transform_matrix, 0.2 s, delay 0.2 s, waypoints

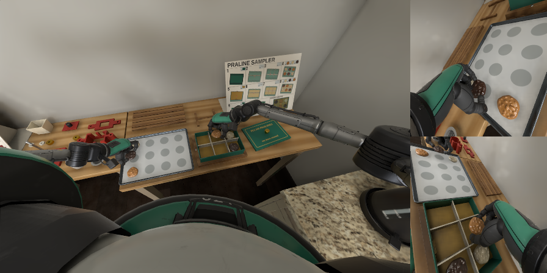R 456 9 77, -12 7 -99, 44 90 1, 28, tips 15 16 124, 15 76 125, 6 44 70, -10 40 63, -22 39 57. L 306 389 32, -1 0 -100, -97 25 1, 25, tips 16 -19 107, 16 -75 107, 6 -44 66, -10 -41 60, -21 -40 54. Base. Head 8 56. Camera 73 10 611, 56 8 -83, 14 -99 0
right matrix: -0.889 0.441 -0.124 0.456 0.435 0.898 0.071 0.009 0.142 0.009 -0.990 0.077; gripper: 0.028; thumb: 0.015 0.016 0.124; index: 0.015 0.076 0.125; middle: 0.006 0.044 0.070; ring: -0.010 0.040 0.063; little: -0.022 0.039 0.057
left matrix: -0.248 -0.969 -0.005 0.306 -0.969 0.248 -0.001 0.389 0.002 0.005 -1.000 0.032; gripper: 0.025; thumb: 0.016 -0.019 0.107; index: 0.016 -0.075 0.107; middle: 0.006 -0.044 0.066; ring: -0.010 -0.041 0.060; little: -0.021 -0.040 0.054
base: 0.000 0.000 0.000
head: 0.139 0.971

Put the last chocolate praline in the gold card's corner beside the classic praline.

right matrix: -0.887 0.445 -0.122 0.456 0.439 0.895 0.076 0.007 0.143 0.014 -0.990 0.063; gripper: 0.013; thumb: 0.015 0.019 0.124; index: 0.015 0.073 0.125; middle: 0.006 0.044 0.071; ring: -0.010 0.041 0.062; little: -0.021 0.039 0.057
left matrix: -0.248 -0.969 -0.007 0.306 -0.969 0.248 0.008 0.388 -0.006 0.009 -1.000 0.032; gripper: 0.010; thumb: 0.016 -0.022 0.106; index: 0.016 -0.071 0.106; ring: -0.010 -0.041 0.059
